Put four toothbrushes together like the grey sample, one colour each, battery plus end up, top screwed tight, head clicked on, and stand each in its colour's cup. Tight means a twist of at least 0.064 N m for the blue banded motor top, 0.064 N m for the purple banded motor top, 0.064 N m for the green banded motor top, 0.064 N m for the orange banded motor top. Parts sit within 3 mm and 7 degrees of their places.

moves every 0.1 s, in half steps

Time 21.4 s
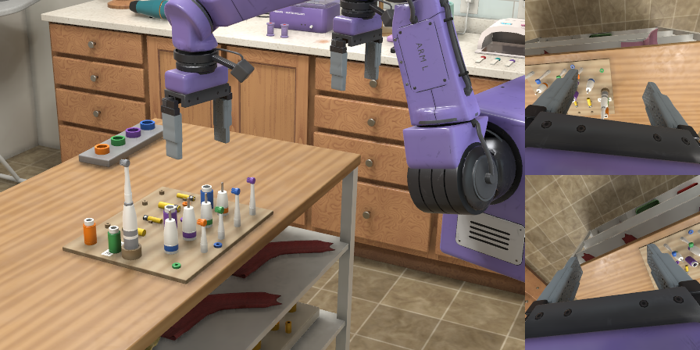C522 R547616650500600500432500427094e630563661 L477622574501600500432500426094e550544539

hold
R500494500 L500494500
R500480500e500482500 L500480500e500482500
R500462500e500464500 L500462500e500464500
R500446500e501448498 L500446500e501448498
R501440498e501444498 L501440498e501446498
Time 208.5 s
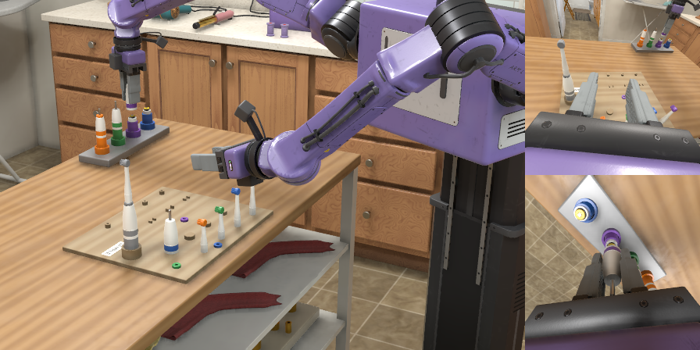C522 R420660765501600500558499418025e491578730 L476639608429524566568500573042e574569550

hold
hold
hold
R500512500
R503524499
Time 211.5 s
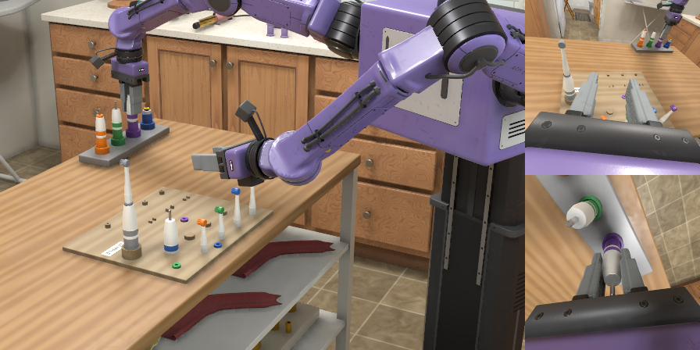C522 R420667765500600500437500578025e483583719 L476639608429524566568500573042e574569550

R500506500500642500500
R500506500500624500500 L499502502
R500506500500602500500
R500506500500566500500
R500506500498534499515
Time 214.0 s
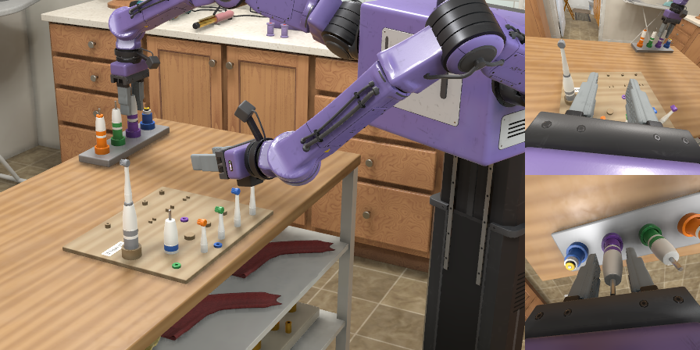C522 R420667765500600500461500408039e487581726 L476639608429524566568500573042e574569550

R500500500502360501500
R502500501500360500500
R500500500500360500500
R500498500500360500500
R500500500502358501500
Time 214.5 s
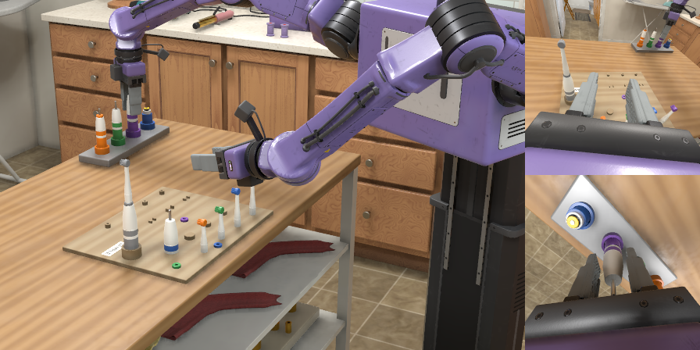C522 R420667765500600500559500420039e490582730 L476639608429524566568500573042e574569550

R501500498502358501500
R501500498502360501500
R500498500500360500500
R502500501500360500500
R502500501500360500500
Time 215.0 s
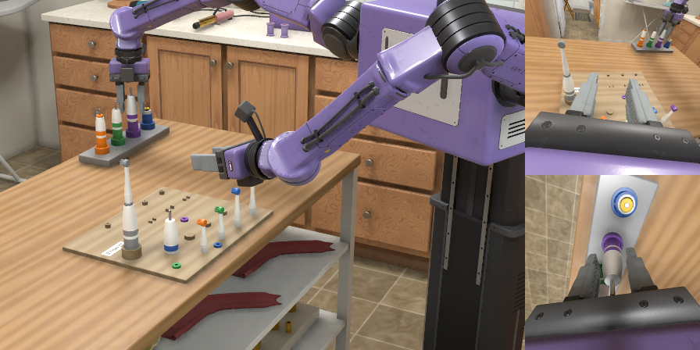C522 R420667765500600500599500511039e492583734 L476639608429524566568500573042e574569550

R500500500500360500500
R500500500502360501500e507508513
R500500500502360501500
R500500500502362501500
R500500500500378500500
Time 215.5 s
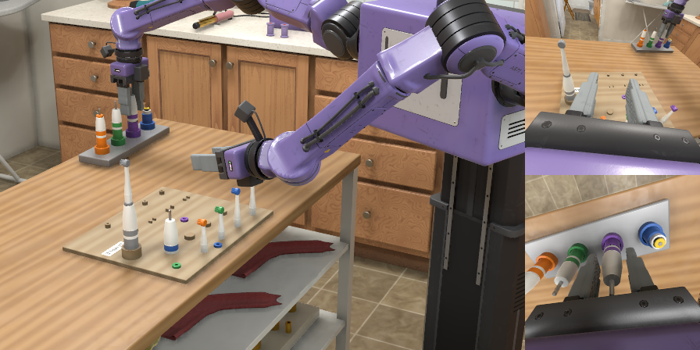C522 R420667765500600500542500591039e495585737 L476639608429524566568500573042e574569550

R500500500500400500500
R500498500500436500500
hold
R501498498
hold
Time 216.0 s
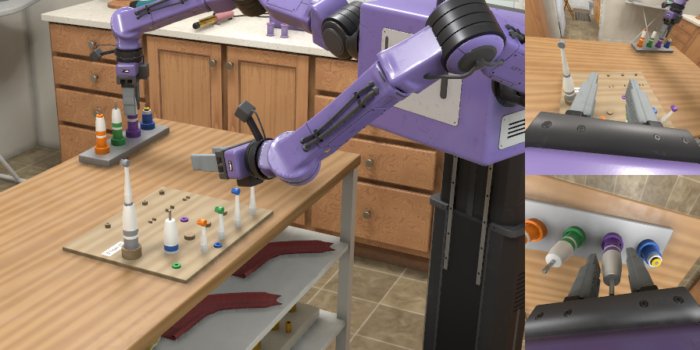C522 R420667765500600500506500600039e495587739 L476639608429524566568500573042e574569550

hold
R500500500500500500477 L489510512
R500500500500506500500 L476520524
R500504500500528500500 L458536541
R500508500500558500500 L447546549
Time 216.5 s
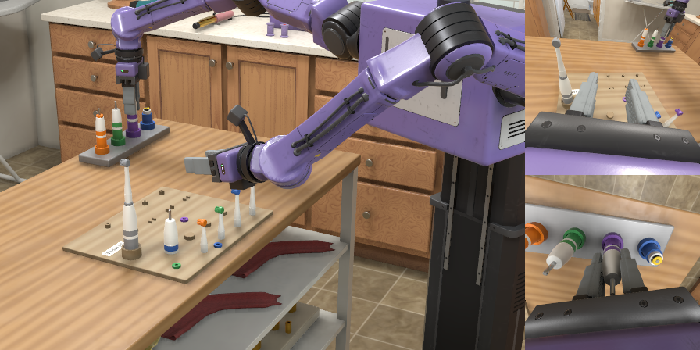C522 R420667765500600500511500599025e495587739 L473642611429524566568500573042e571573552

R500508500500594500500 L451546546e452550540
R499508502498620499500 L461538536e463540535
R500508500498634499500 L478524520
R500508500500640500500
R500508500500642500500
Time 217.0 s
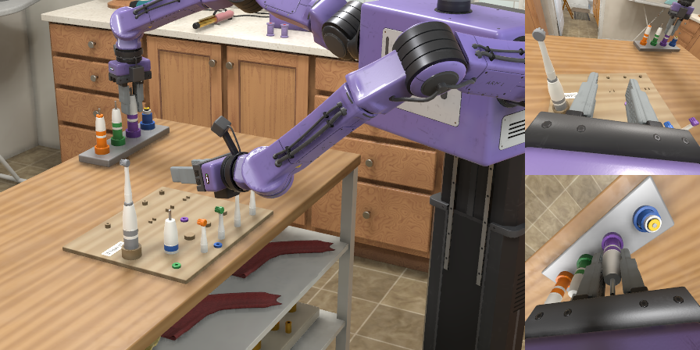C522 R420667765500600500586500551025e493585736 L466649618429524566568500573042e564580558

R500508500500642500500
R500508500500642500500 L497500501
R500508500500642500500
R502508501500644500500
R504508502498644499500
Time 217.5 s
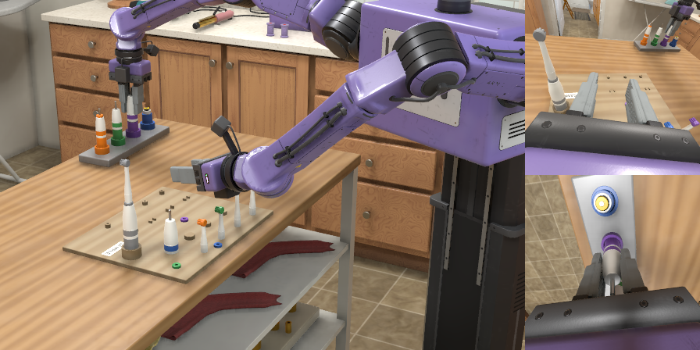C522 R420667765500600500592500461025e490582731 L466649618429524566568500573042e564580558

R504508502498644499500
R502508501498642499500
R502508501500642500500
R502508501500642500500
R503508499498642499500
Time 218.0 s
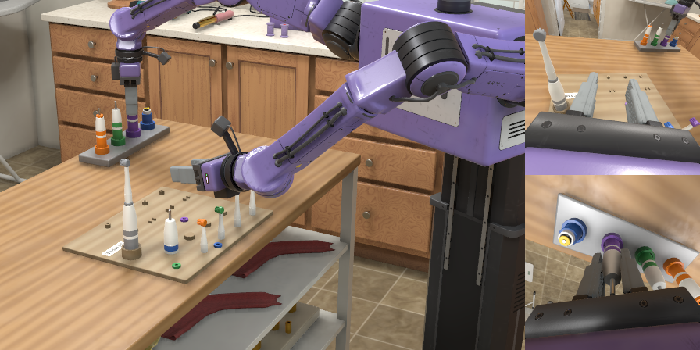C522 R420667765499600500502500400025e488581726 L466649618429524566568500573042e564580558

R502508501498642499500
R503508499498642499500
R501508498498644499500
R501508498498644499500
R501508498498642499500
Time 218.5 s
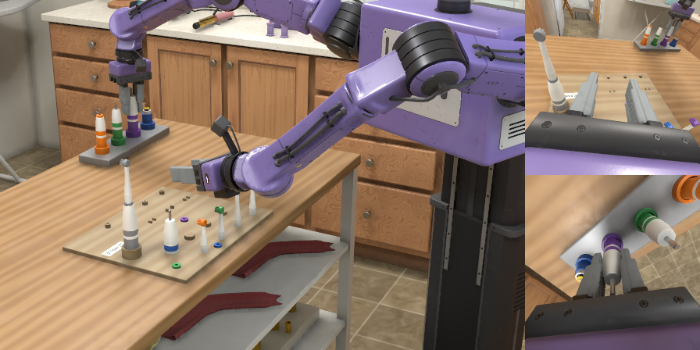C522 R420668765499600501420500440025e485581722 L465649618429524566568500573042e564580558

R501508498498642499500
R499508497498642499500
R499508497498642499500
R499508497497642501500
R499508497497642501500
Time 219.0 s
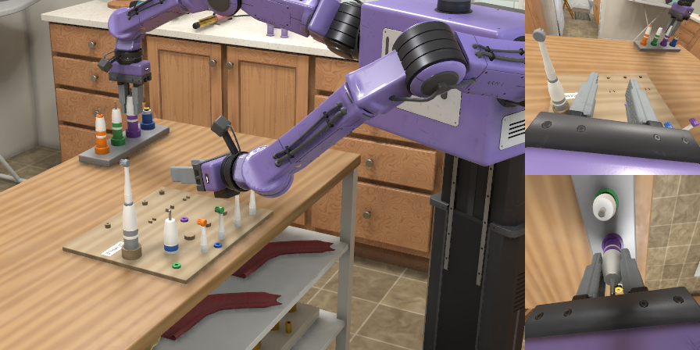C522 R420668765500600501407500538025e483583718 L466649618429524566568500573042e564580558

R498508499497644501500
R500508500497644501500
R498508499498640499500
R498508499498624499500
R498508499498600499500
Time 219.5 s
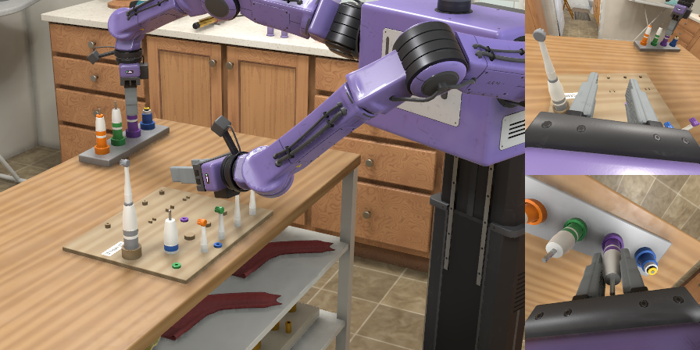C522 R420668765500600500492500600025e482584716 L466649618429524566568500573042e564580558

R500508500500564500500
R500506500
R500492500498512499500
R500478500
R501462498498496499500
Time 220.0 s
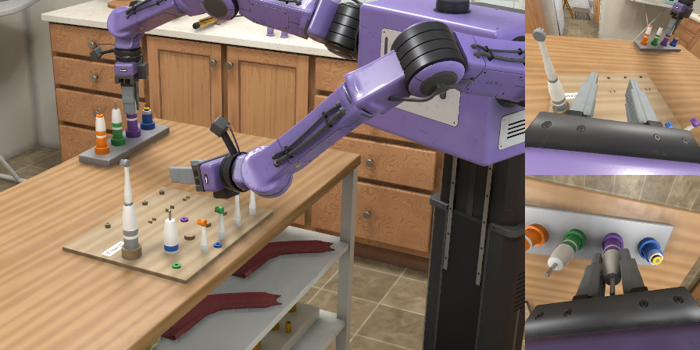C522 R419667765500600500512500599025e482584716 L465649618429524566568500573042e564580558

R506452489500486500500
R511454467501468503500
R517462441500448500500
R523470413500426500500e509420428
R530472391501410498500
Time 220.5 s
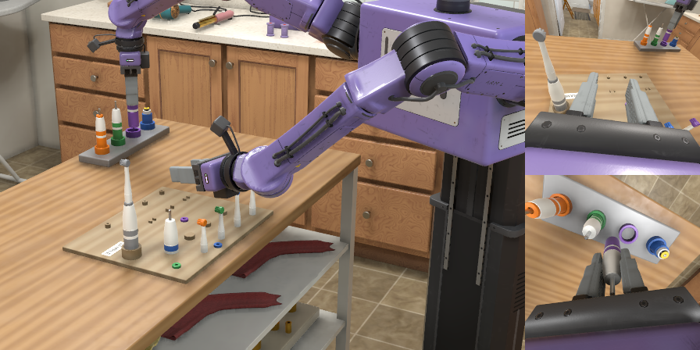C522 R422658755499600500479500598025e483572708 L465649618429524566568500573042e564580558

R536476376501400498500 L500500500
R539476371501396498500
R539478369499394497500
R539480369498394499500
R538482368498394499500
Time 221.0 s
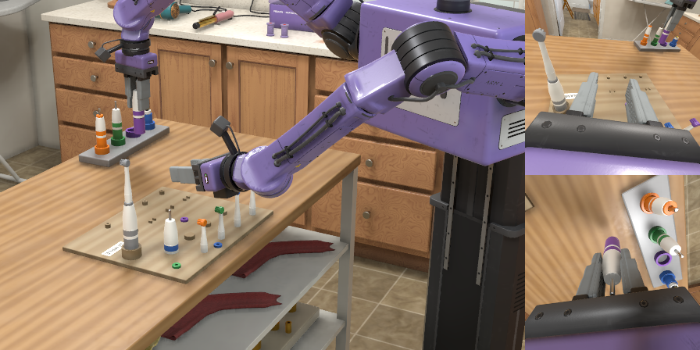C522 R430653728499600500417499556025e490555692 L465649618429524566568500573042e563580558

R538480368498396499500
R538480368499396497500
R538480368501396498500
R538480368501394498500
R537480366500394500500 L501500498
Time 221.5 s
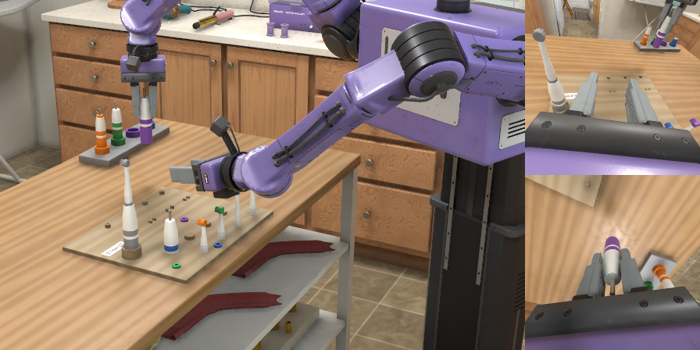C522 R438649700499600501402500482025e501543683 L465649618429524566568500573042e563580558

R536480367498394499500
R536480367498396499500 L500500500
R537480370499396497500
R537480370501396498500
R537480370500396500500
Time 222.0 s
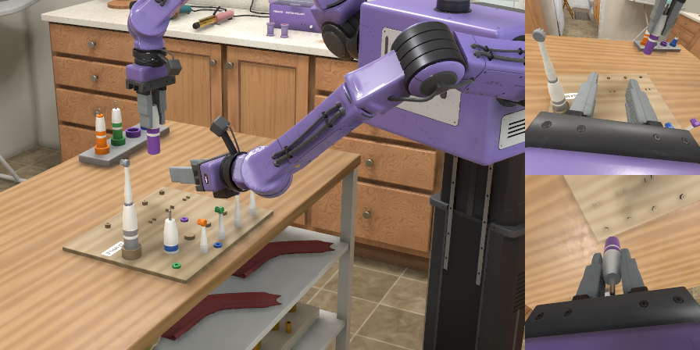C522 R445646675500600500436500423025e510538679 L465649618429524566568500573042e563580558

R538480368498396499500
R538480368498396499500
R538480368498396499500
R537480370500396500500
R536480372500398500500
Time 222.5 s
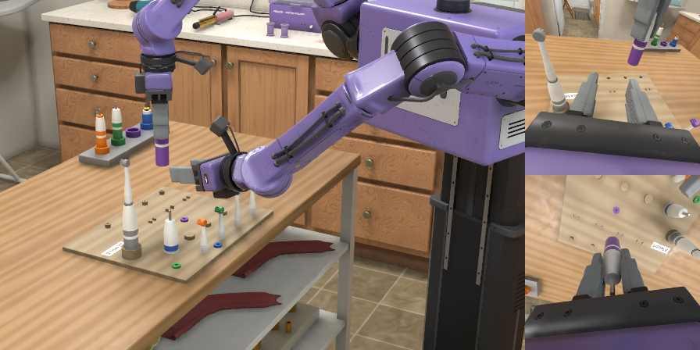C522 R453642647500600500508500400025e513536676 L465649618429524566568500573042e563580558

R534482380500404500500
R531484390498414499500
R525488414498432499500
R517490437498450499500
R509494466500472500500
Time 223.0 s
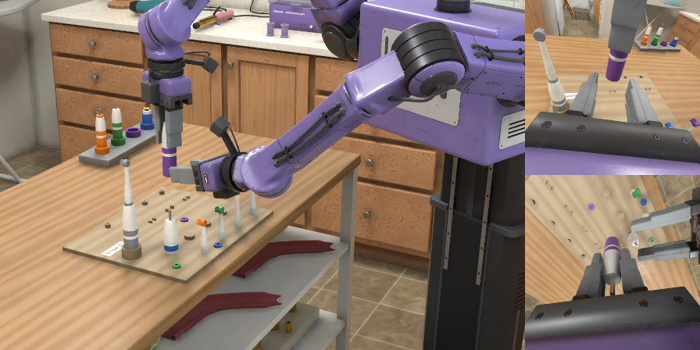C522 R459638625500600500565500424025e512538673 L465649618429524566568500573042e563580558

hold
R502498496
hold
hold
L492500507
L482500518
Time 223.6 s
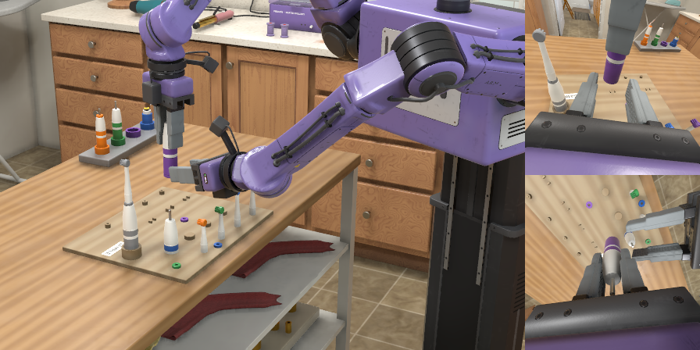C522 R459638624500600500567500426025e511538672 L464649619429524566568500573042e563581558

L470500527
L465500531
L466500530
L474498524
L484498517
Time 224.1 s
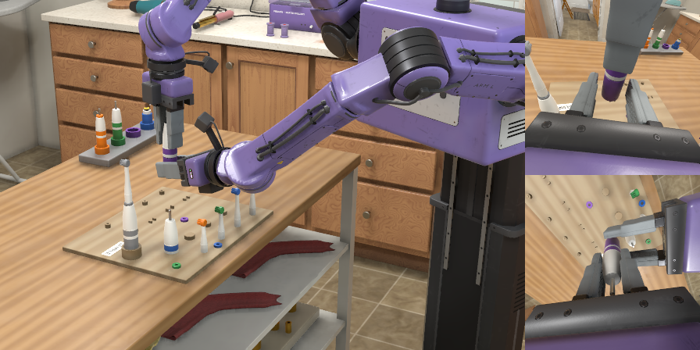C522 R459638624500600500567500426025e511538672 L458649625429524566568500573042e559584564

L492498507500500500476
hold
hold
hold
R500500500500504500500
R500500500500528500500
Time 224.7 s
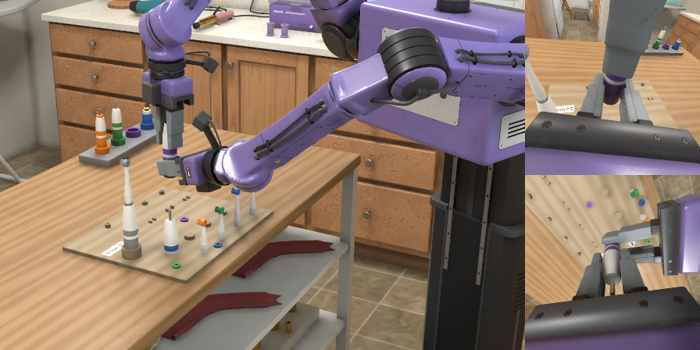C522 R459638624500600500566500425025e511538672 L457649625429524566568500573026e559584565

R500498500500558500500
R503498499500596500500
R503498499500622500500
R503500499500636500500 L503500499
R501500498500642500500
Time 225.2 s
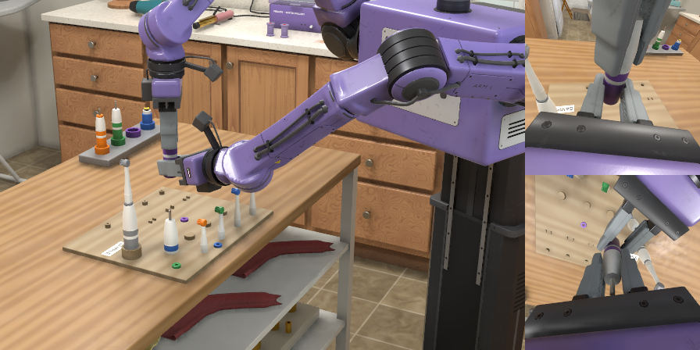C522 R459638624500600500495500400025e517538664 L457649625429524566568500573026e559584565

R501500498500644500500
R500500500502644501500
R500500500502644501500e525510461
R500498500502644501500e513508480
R498498499500644500500e503504495
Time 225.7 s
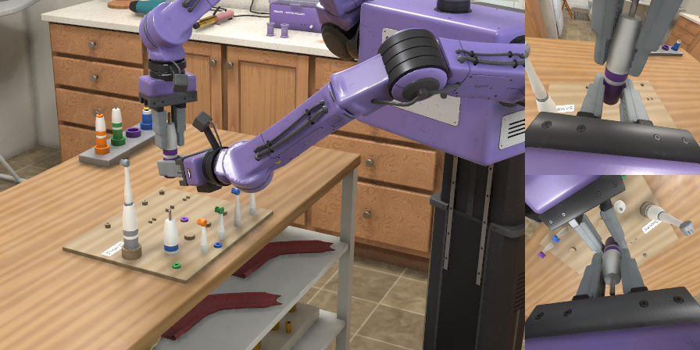C522 R459638624500600500410500457025e524539655 L457649625429524566568499573026e559584565

R498500499500642500500e504504493
R498500499500630500500
R498500499500614500500
R498498499500594500500
R498498499500576500500
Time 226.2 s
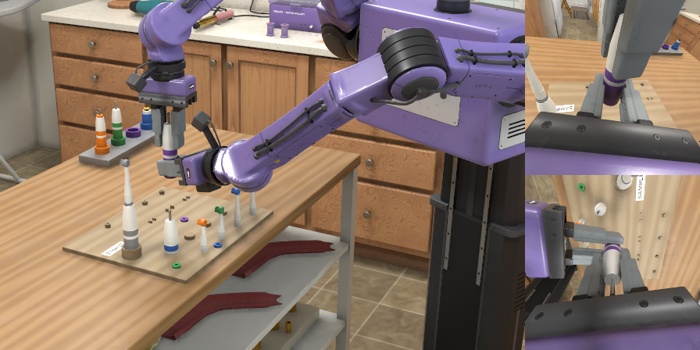C522 R459639624500600500408500540026e526541651 L457649625430525567569499573026e559584565

R497498501500550500500
hold
hold
L501500498500498500490
hold
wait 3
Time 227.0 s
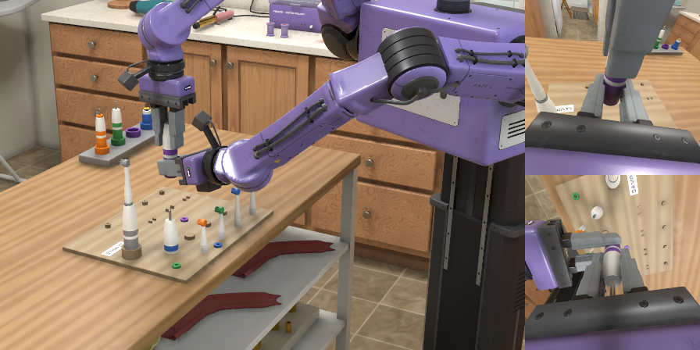C522 R459638623501600500416500554025e527542649 L457649625430525566569500573025e559584565

L501500498501498503517
hold
hold
L500498500500500500500
L505500496
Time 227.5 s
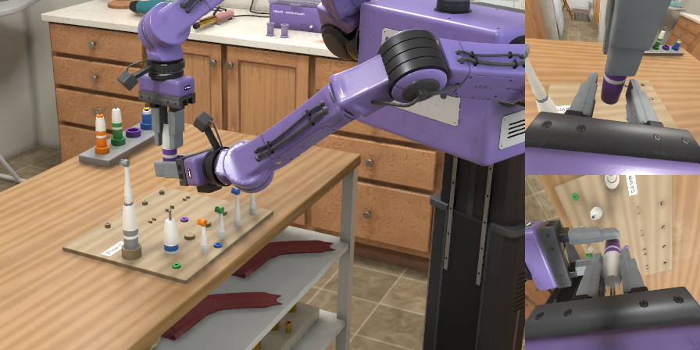C522 R459638624500600500416500555025e527542649 L457649625429524566568500573042e559585565

L513500489
R500492500 L524500476
R502478501 L533498468e518478474
R499470511499494502500 L536498467
R493474530499486502500 L533500472
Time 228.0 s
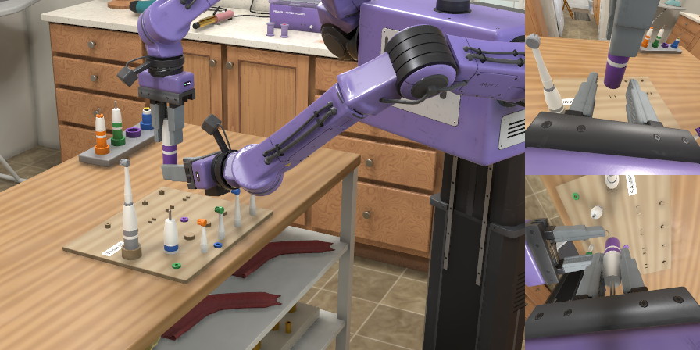C522 R459636624500600500416500554025e528541650 L462649620429524566568500573042e562582560

R484486560500478500500 L524500481
R476500589500468500500
R468512612500462500500
R464520624500458500500
R465524631500458500500
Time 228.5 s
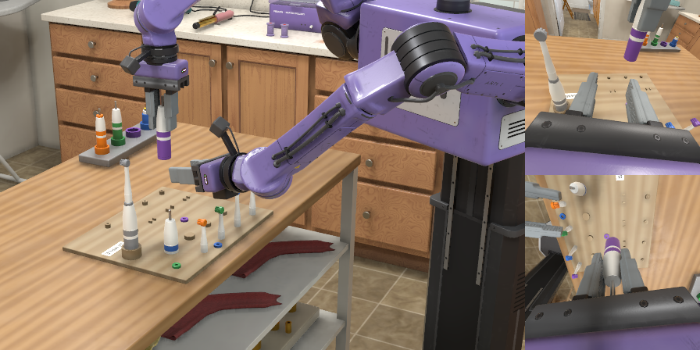C522 R455635639500600500407500536025e523537660 L465649618429524566568500573042e563581558

R465524631502456501500
R464524633502456501500
R464524633502456501500
R464524633502456501500
R464524633502456501500
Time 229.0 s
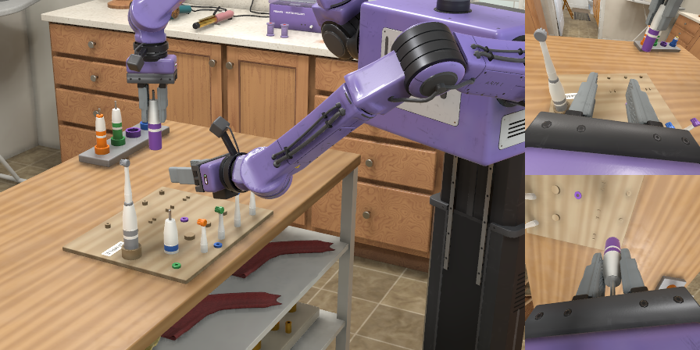C522 R446641670500600500400500501025e513536676 L465649618429524566568500573042e563581558

R464524633502456501500
R464524633500458500500
R464526633502456501500
R464524633502456501500
R464524633502456501500
